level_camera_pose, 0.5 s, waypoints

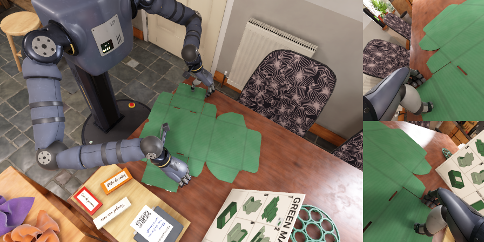R 25 843 302, -12 99 3, 95 13 -28, 56, tips 15 11 124, 21 82 125, 4 83 125, -13 83 122, -28 84 109. L 145 843 716, -13 99 3, -95 -13 27, 55, tips 15 -12 125, 21 -80 125, 4 -82 125, -12 -83 122, -27 -85 109. Base. Camera 1612, 5 84 54, 100 -6 0
R506711325488599503595513472056t500500500i500500500m500500500r500500500l500500500 L536711429487599503405487527055t500500500i500500500m500500500r500500500l500500500 B500500500

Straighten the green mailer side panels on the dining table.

R491711334487599505590514458055t500499500i500501500m500499500r500501500 L537712432487599506410486542056i500499500m500499500
